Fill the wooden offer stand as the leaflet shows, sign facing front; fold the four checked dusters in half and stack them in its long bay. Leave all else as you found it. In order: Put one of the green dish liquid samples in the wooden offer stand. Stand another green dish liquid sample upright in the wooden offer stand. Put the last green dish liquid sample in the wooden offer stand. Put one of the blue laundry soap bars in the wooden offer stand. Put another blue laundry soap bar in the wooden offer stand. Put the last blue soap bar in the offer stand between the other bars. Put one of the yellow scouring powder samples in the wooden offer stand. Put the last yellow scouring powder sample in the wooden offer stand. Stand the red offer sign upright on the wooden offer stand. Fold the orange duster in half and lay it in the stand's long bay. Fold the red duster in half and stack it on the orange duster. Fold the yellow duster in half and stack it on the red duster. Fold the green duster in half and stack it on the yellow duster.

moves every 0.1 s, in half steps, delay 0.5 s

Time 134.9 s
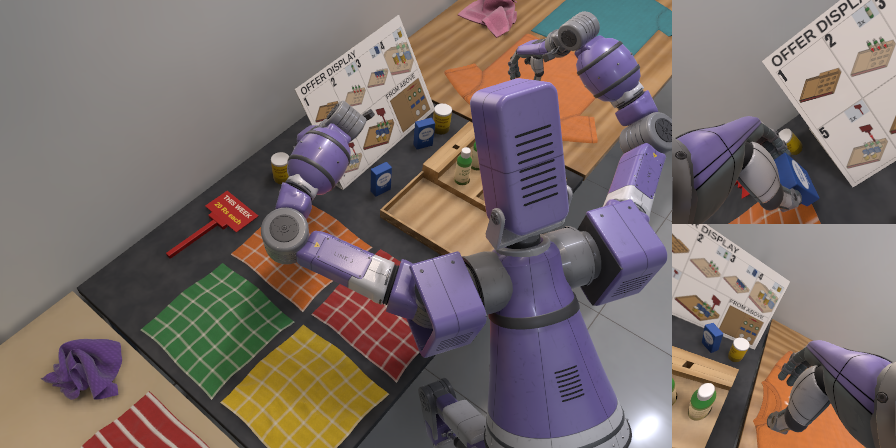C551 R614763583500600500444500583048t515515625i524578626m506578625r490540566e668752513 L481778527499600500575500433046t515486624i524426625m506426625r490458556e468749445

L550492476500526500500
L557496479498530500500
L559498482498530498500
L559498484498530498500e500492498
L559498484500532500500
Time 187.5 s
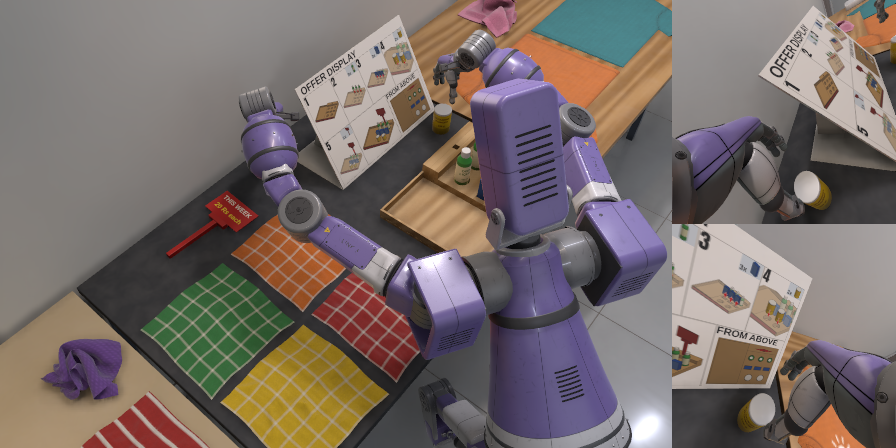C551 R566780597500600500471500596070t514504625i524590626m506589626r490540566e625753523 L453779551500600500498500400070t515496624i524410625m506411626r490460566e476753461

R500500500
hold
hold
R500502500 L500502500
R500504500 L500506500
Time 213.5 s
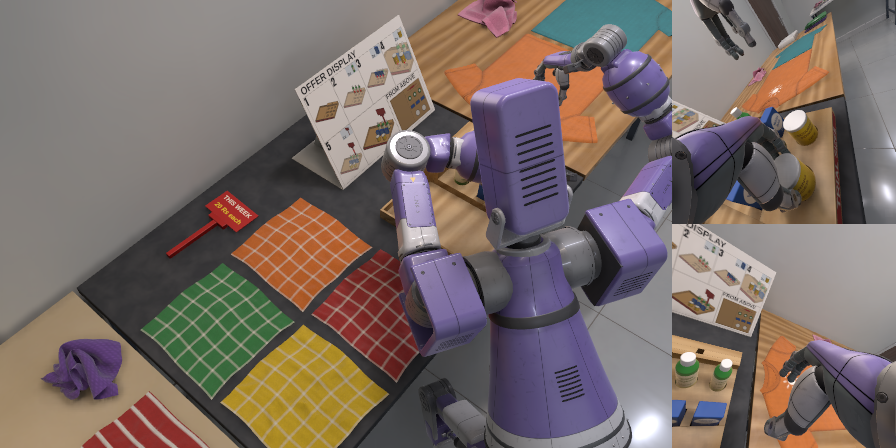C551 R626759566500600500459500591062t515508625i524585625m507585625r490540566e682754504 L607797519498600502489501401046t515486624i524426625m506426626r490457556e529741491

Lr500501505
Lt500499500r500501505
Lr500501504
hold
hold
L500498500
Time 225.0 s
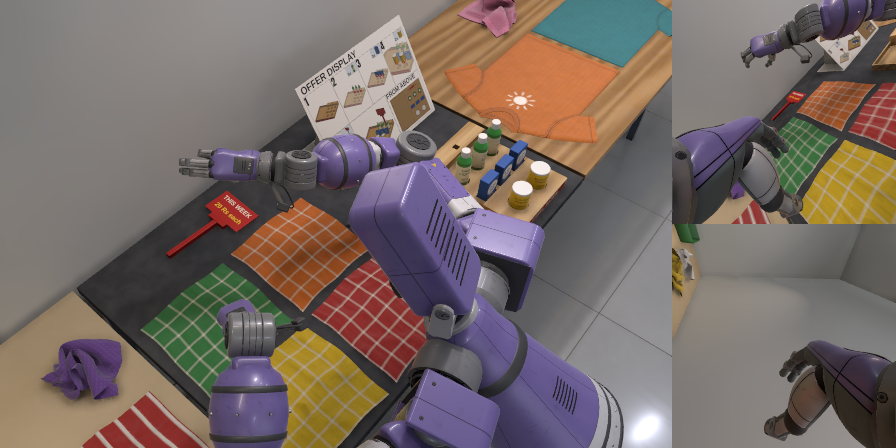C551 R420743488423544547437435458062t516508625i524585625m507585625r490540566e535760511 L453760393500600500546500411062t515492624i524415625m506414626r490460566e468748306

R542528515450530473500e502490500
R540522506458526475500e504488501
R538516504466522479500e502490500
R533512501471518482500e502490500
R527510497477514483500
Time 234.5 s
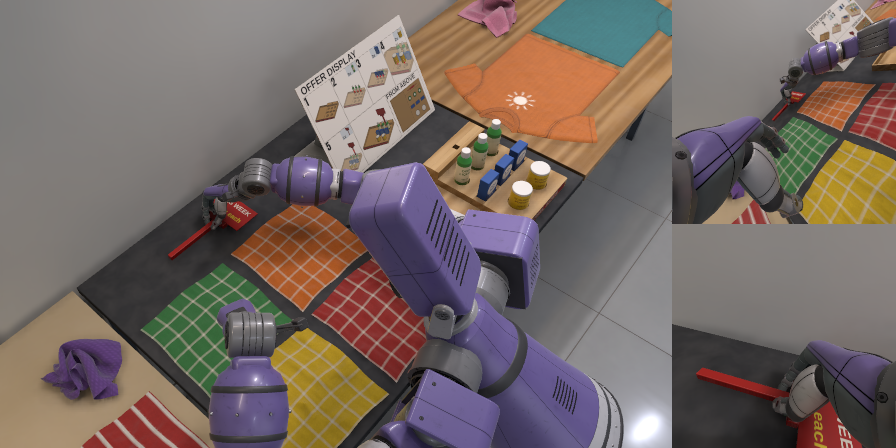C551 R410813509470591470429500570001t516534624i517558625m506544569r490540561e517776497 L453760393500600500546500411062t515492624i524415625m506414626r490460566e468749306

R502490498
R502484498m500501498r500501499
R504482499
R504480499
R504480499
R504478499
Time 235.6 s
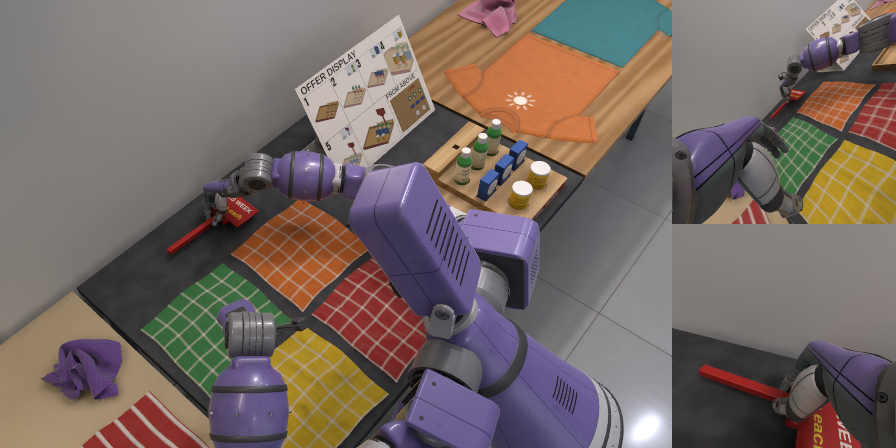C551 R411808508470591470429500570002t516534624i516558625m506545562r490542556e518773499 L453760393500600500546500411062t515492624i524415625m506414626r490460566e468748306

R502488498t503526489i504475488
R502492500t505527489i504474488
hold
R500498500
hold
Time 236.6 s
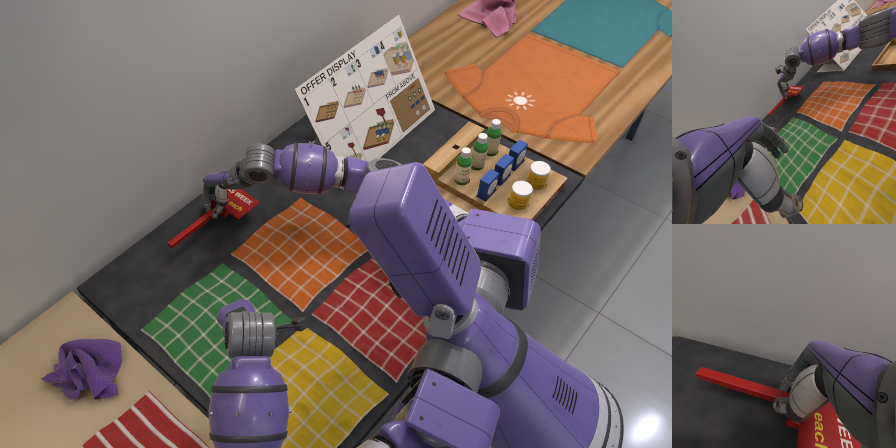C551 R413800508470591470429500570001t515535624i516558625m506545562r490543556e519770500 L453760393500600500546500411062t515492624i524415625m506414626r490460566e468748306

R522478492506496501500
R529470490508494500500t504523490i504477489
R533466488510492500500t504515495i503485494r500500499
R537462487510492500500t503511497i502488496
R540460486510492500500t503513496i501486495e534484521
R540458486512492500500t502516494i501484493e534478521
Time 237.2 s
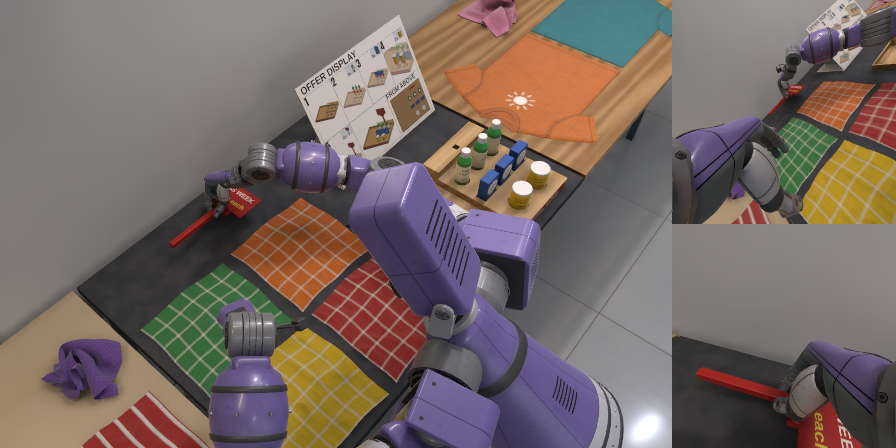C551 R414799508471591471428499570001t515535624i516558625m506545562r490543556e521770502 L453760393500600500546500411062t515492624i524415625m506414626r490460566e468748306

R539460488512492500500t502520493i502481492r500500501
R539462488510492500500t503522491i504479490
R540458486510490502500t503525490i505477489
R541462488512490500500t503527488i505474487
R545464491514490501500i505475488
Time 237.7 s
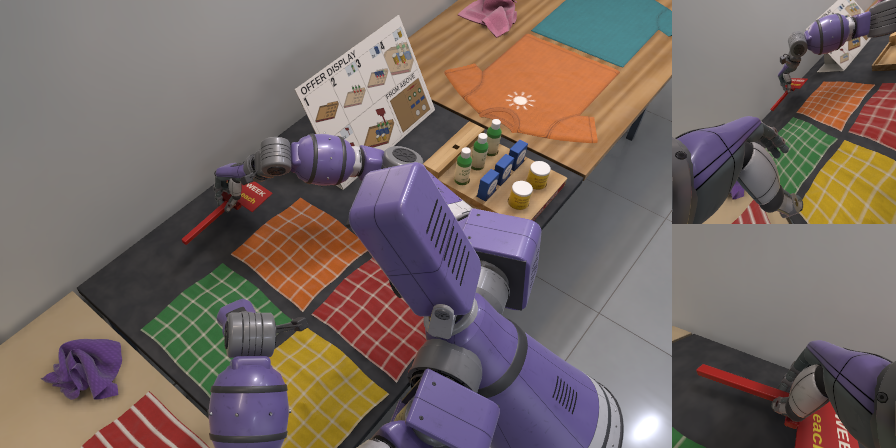C551 R423790505471593477424493565002t516534624i517558625m506545562r490543555e530767507 L453760393500600500546500411062t515492624i524415625m506414626r490460566e468748306

R548466496514488501500
R551470500516488501500
R556474503518486502500
R560476506520484500500
R561476511522484501500e559484512
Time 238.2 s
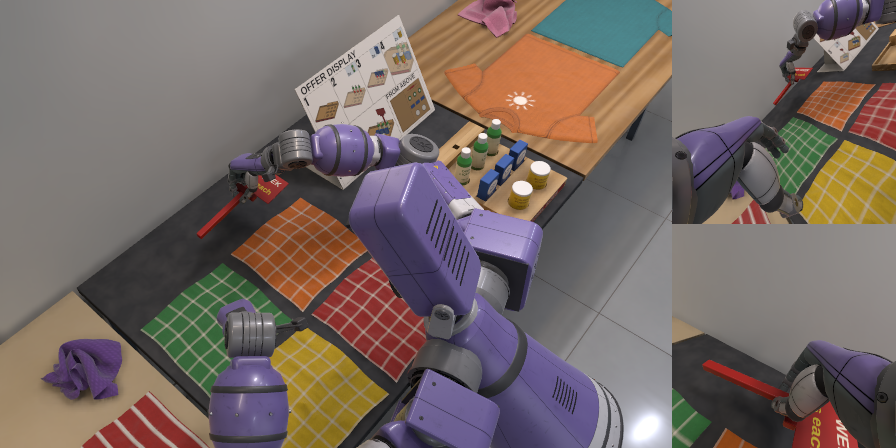C551 R434779502471595486420484557001t517535624i516557625m506545562r490543556e538763512 L453760393500600500546500411062t515492624i524415625m506414626r490460566e468749306

R559476510522484502500t502523491i504477490
R559478510522484502500t501519493i503480492
R561480511522484501500t500512496i502487495r500500499
R563478511522484501500t500511497i502488496
R561476511522484502500t501513496i503486495
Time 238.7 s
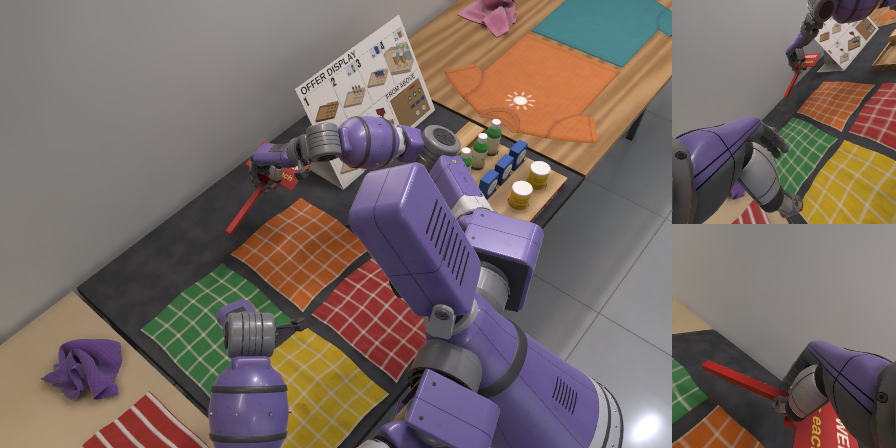C551 R448771502471596498414475544001t517535624i516558625m506545562r490543556e551760516 L453760393500600500546500411062t515492624i524415625m506414626r490460566e468749306

R563478511522484502500t501512496i502488495
R561478511520484500500
R559478510520484500500
R561478511522484502500i502488496
R561480511522484502500
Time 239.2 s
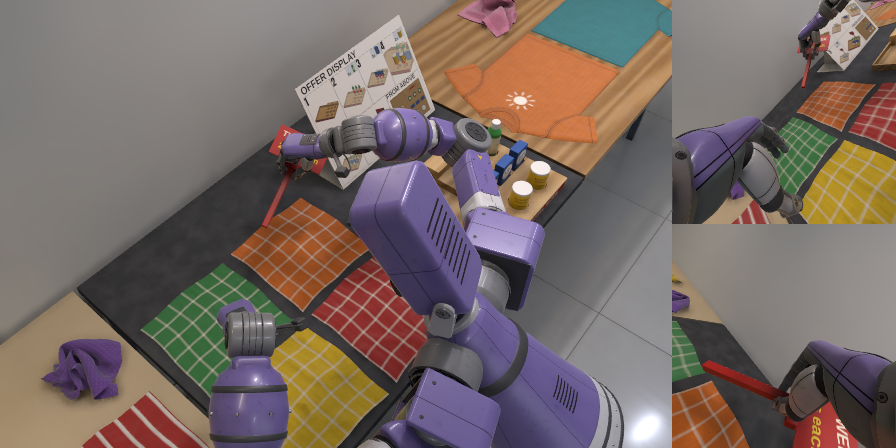C551 R465765505468594514409465524002t517534624i516558625m506545562r490543556e569758518 L453760393500600500546500411062t515492624i524415625m506414626r490460566e468748306

R561480511522484501500
R563480513522484501500e572506476
R562482515520484502500
R561486521520486502500t500512496
R558488524520486502500
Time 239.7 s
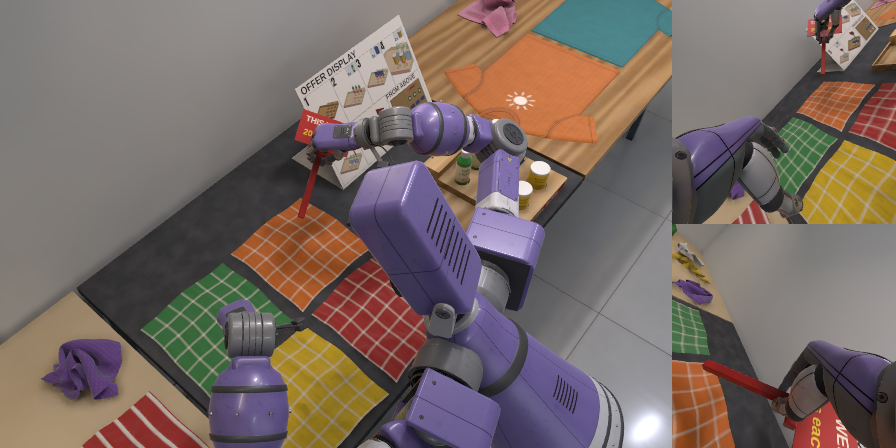C551 R482758509463588528408461502002t517534624i516558625m506545562r490543555e589757516 L453760393500600500546500411062t515492624i524415625m506414626r490460566e468748306

R557492528520486502500
R557496532518486500500
R558498534518486500500e546520465
R558498534520486502500e540524465
R556498534520488502500e533528470
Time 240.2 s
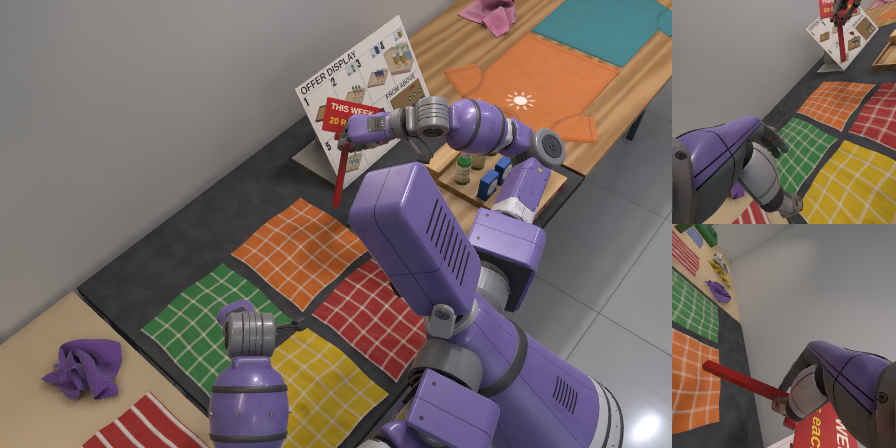C551 R500753513455579541411461478002t517534624i516558625m506545562r490543555e608758508 L453760393500600500546500411062t515492624i524415625m506414626r490460566e468748306

R556498534518488500500
R556498534518486500500t500513496i502486495r500500501
R556500534518486502500t500512496i502487495
R558500536520486502500
R556500536520488500500i502488496
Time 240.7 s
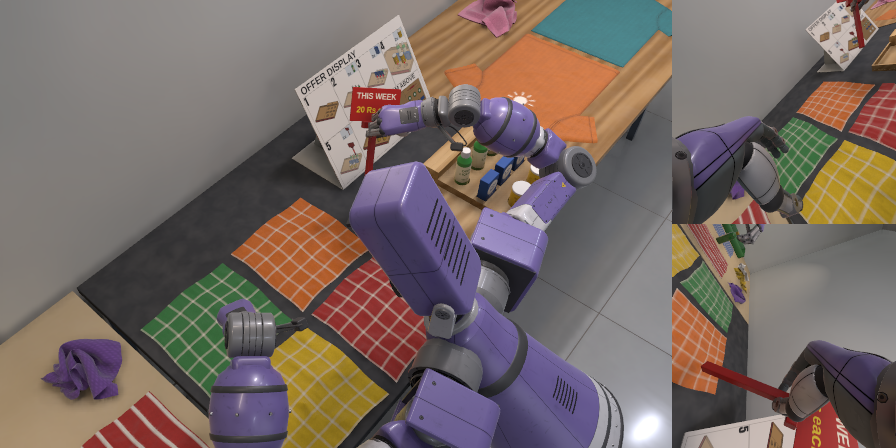C551 R514751521448571548415464461002t516534624i516558625m506545562r490543555e623762497 L453760393500600500546500411062t515492624i524415625m506414626r490460566e468748306

R556498534520488500500
R556498534518486500500t501515495i503485494
R558498536518486502500t501512496i502488495
R556498536518488502500t501515495i502485494
R554500536518490502500t501513496i502487495
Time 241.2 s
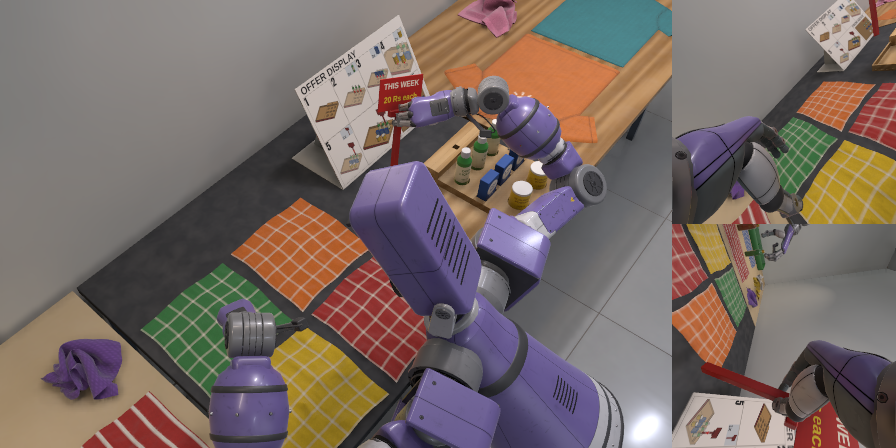C551 R531750532440560553422471444002t516534624i516558625m506545562r490543556e628770491 L453760393500600500546500411062t515492624i524415625m506414626r490460566e468748306

R552500533516490501500t501515495i503485495
R550502533513490499500t501518494i503483493
R546504532510492500500t502521493i503480492
R542506533508496500500t502523491i503477490
R541508531506498499500t502521492i504479491
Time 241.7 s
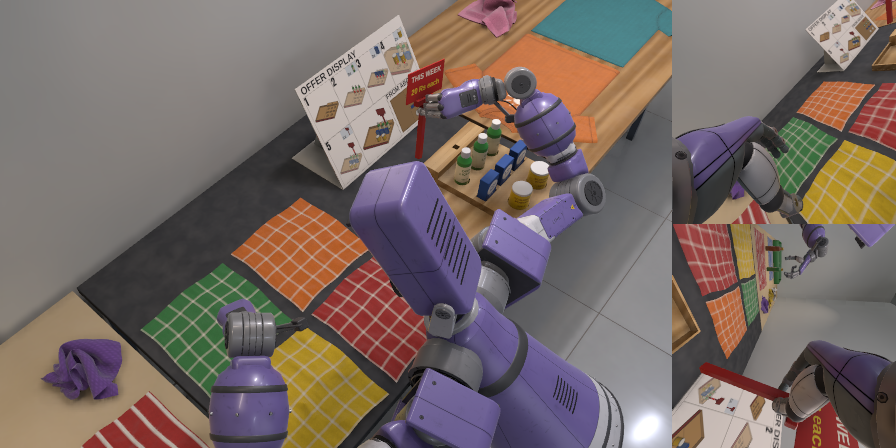C551 R547749542432549554431482430002t516534624i516558625m506545562r490543556e628774490 L453760393500600500546500411062t515492624i524415625m506414626r490460566e468748306

R539508530t502522491i503477490
R537508530502498500500t502515495i501484494r500500499e499484504
R535510530504498501500t502511496i502488495
R532510525
R526514522502500498500
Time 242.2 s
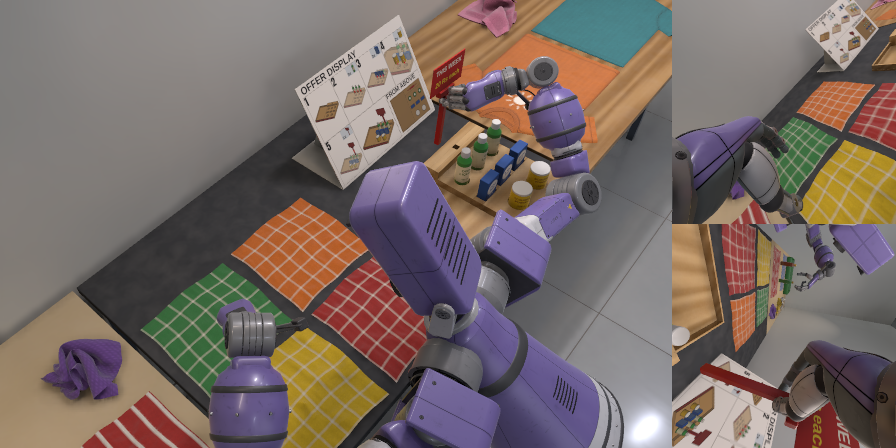C551 R560750551427542554437490423002t516535624i517558625m506545562r490543556e626774492 L453760393500600500546500411062t515492624i524415625m506414626r490460566e468748306

R521516517t501513496i501488496
R514518511
R509520508
R504522503500500500500
R502524502
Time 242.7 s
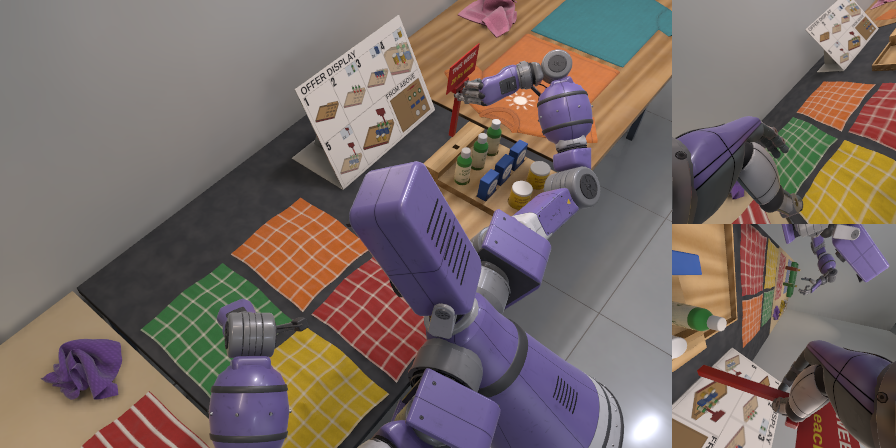C551 R570752558426540554439492421002t516534624i516558625m506545562r490543555e625771494 L453760393500600500546500411062t515492624i524415625m506414626r490460566e468748306

R502524502
R502522500
R502518500
R502514500
R500510502
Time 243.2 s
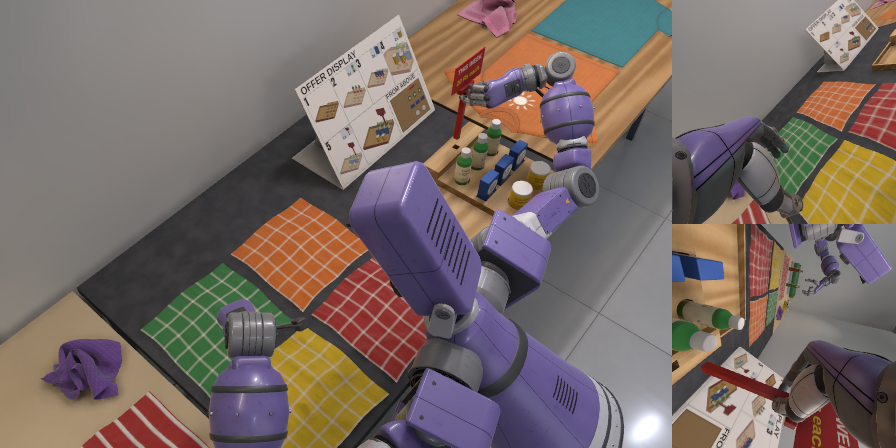C551 R573757561426540554439493421002t516534624i516558625m506545562r490543555e625772494 L453760393500600500546500411062t515492624i524415625m506414626r490460566e468748306

R500506500
R500502500
hold
hold
R500502500502500500500
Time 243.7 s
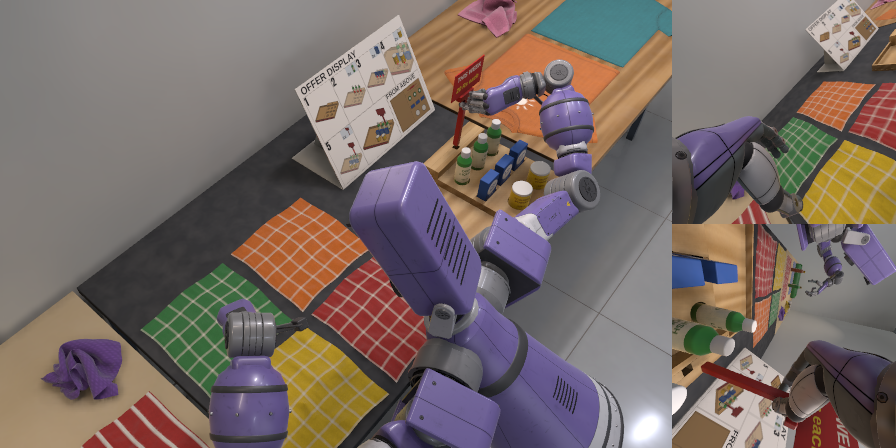C551 R574763562426540554439492421002t516534624i516558625m506545562r490543555e626774492 L453760393500600500546500411062t515492624i524415625m506414626r490460566e468748306

R500502500502502498500
R498502500502504498500
R498504498505504497500
R498506498507506497500
R498508498507506495500
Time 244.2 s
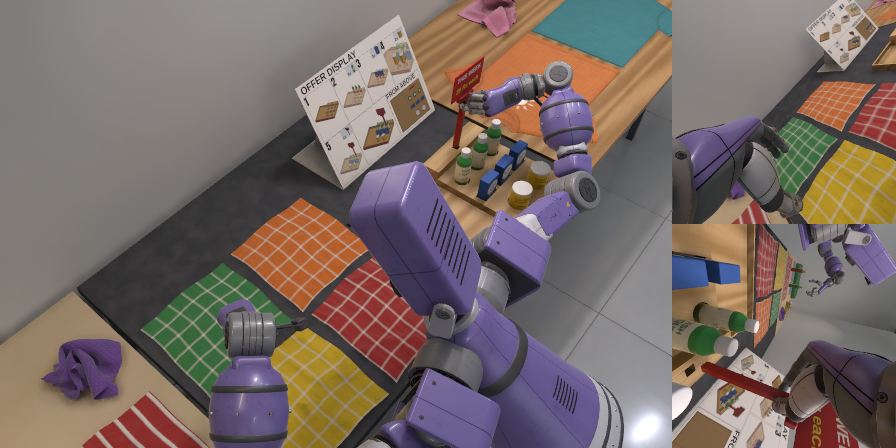C551 R574764562426540554439493421002t516534624i516558625m506545562r490543555e626775492 L453760393500600500546500411062t515492624i524415625m506414626r490460566e468748306

R498506498507506495500
R498506500505506497500
R498504500502504498500
R498502500502502498500
Rt500512496
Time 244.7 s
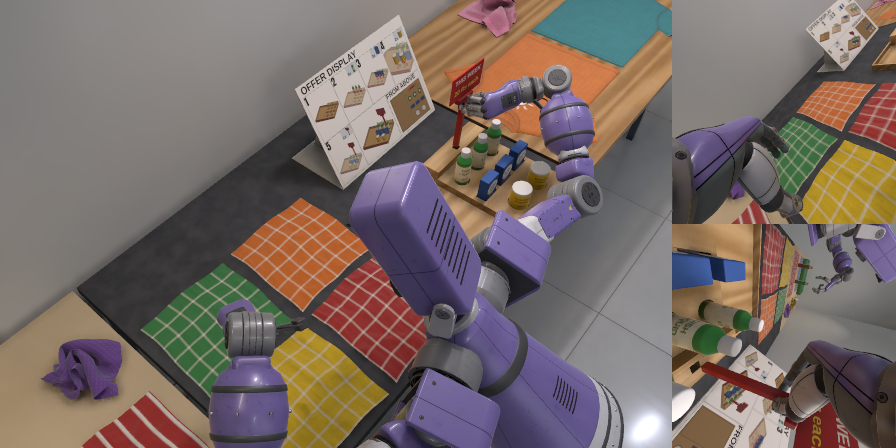C551 R573765562429539559436498424002t516534624i516558625m506545562r490543555e627776490 L453760393500600500546500411062t515492624i524415625m506414626r490460566e468748306

hold
hold
R502500498
R500500498500502500500
R500502498500504500500
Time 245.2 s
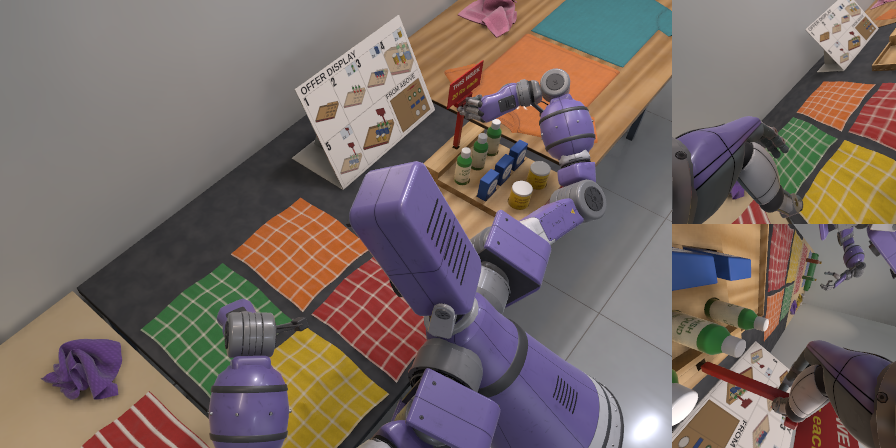C551 R573766562432538563433502426002t516534624i516558625m506545562r490543555e629777488 L453760393500600500546500411062t515492624i524415625m506414626r490460566e468748306

R500504498
R500504498500502500500
R500506498
R500508498
R500508500
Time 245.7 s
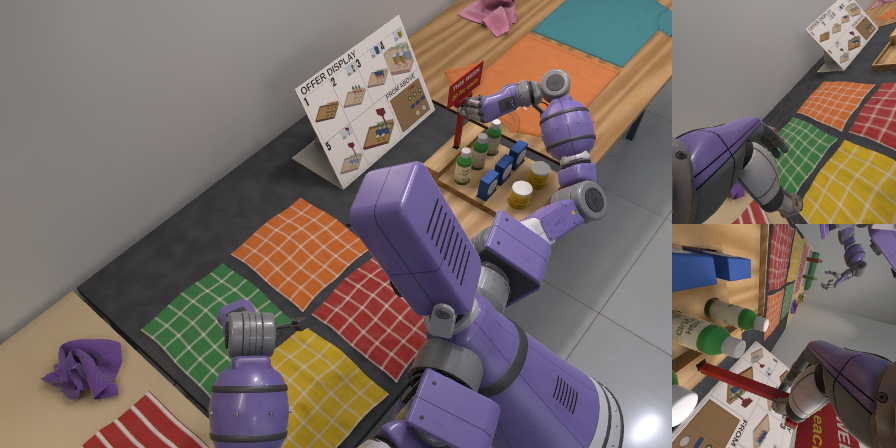C551 R573767562433538564432502427002t516534624i516558625m506545562r490543555e629778487 L453760393500600500546500411062t515492624i524415625m506414626r490460566e468748306

R500508500
R500510500t502513496i503486494r500500501
R502514500t503516495i503483493
R502514502t504518494i504480492
R500516502t506521492i504478490
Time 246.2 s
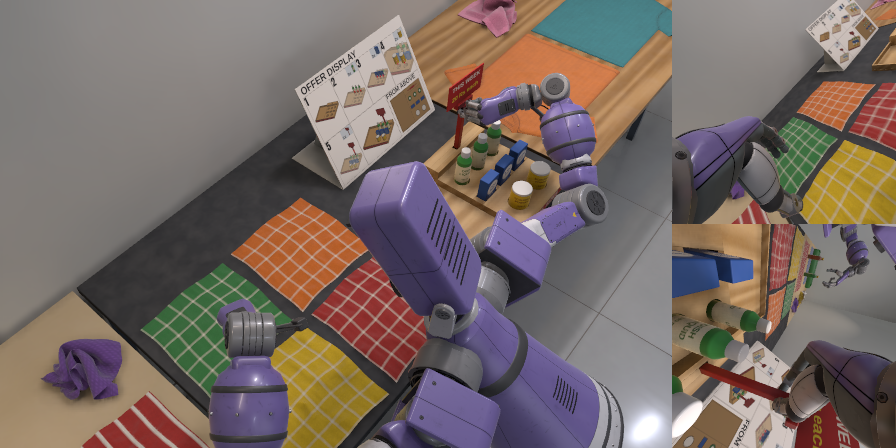C551 R573768561434538565431502428002t516534624i516558625m506545562r490543555e630779486 L453760393500600500546500411062t515492624i524415625m506414626r490460566e468748306

R500516502t507524491i504475489
R502516502t508526489i502473486
Rt510526489i505474487
R502512502t510527489
Rt511526489
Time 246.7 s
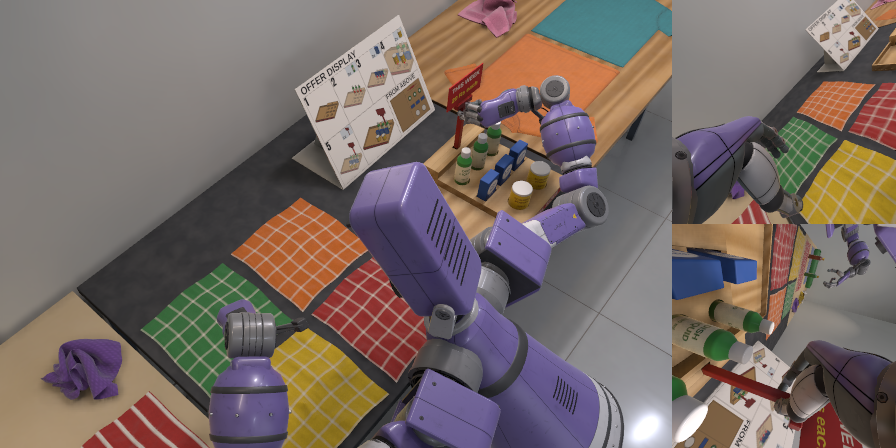C551 R573769561434537565431502428002t512535624i519558625m506545562r490543556e630780485 L453760393500600500546500411062t515492624i524415625m506414626r490460566e468748306

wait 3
R502510502
R500506502
R500502502
R500500502t511527489i505475488
R500496502
R500494500
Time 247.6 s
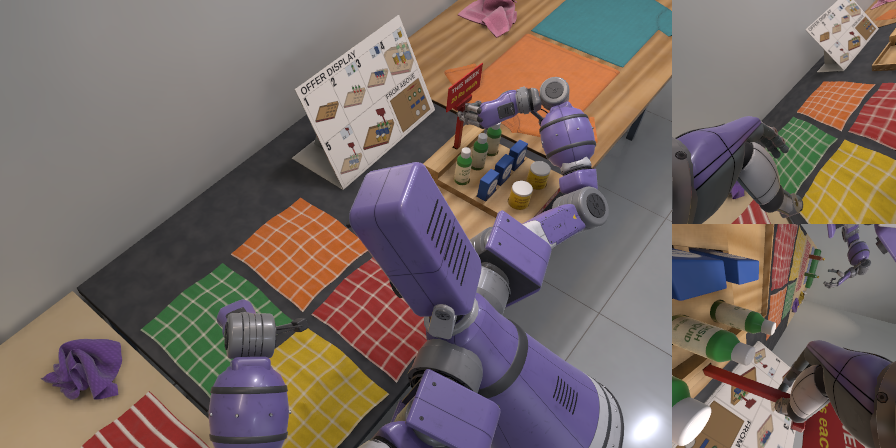C551 R573770561434537565431502428001t512535624i516557625m506545562r490543556e630780485 L453760393500600500546500411062t515492624i524415625m506414626r490460566e468748306

R498494500
R498494500t505520493i503482493r500500499
R498494500t500512496i502489496
R500494500t498511497
Rt497511497
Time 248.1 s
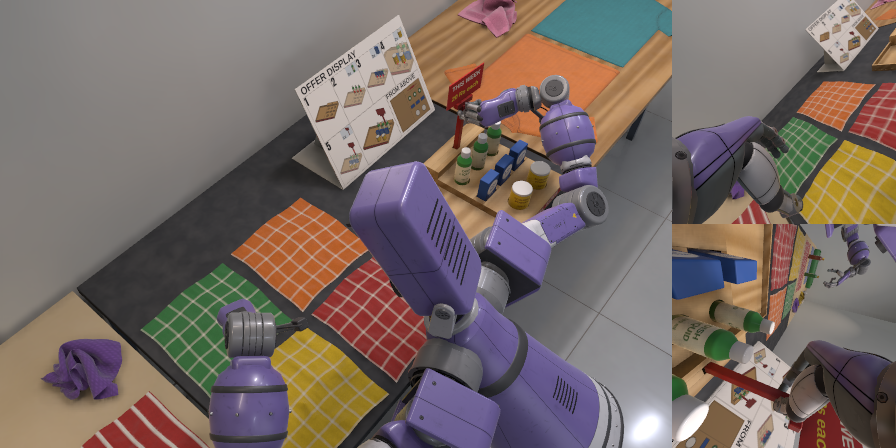C551 R573769561434538565431502428002t516534624i516557625m506545562r490543556e630779485 L453760393500600500546500411062t515492624i524415625m506414626r490460566e468748306

hold
hold
hold
R500500500502500500500
R500500500502498498500
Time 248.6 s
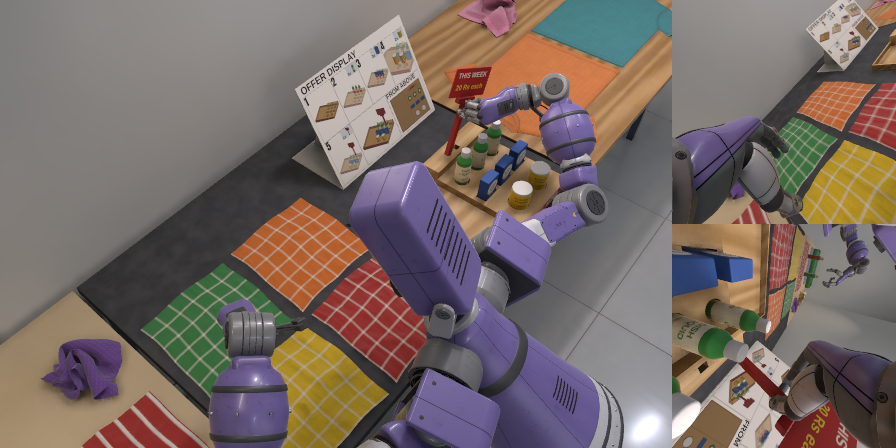C551 R573768561434538564431502428003t521534625i516558625m506545562r490543555e630779486 L453760393500600500546500411062t515492624i524415625m506414626r490460566e468748306

R500498500505498497500
R500498500505498497500
R500498500507496497500t500513496
R500498500507494495500
R500498500507494495500
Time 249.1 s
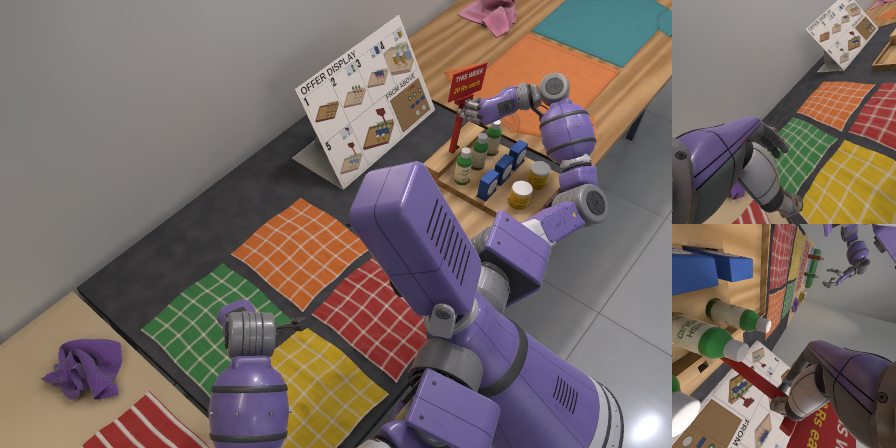C551 R573768561434538565431503428003t518533625i516558625m506545562r490543555e630779486 L453760393500600500546500411062t515492624i524415625m506414626r490460566e468748306

R500498500509494496500
R500498500509496496500
R500498500509496496500
R500498500509494496500t499513496i502488496
R502500500507494495500
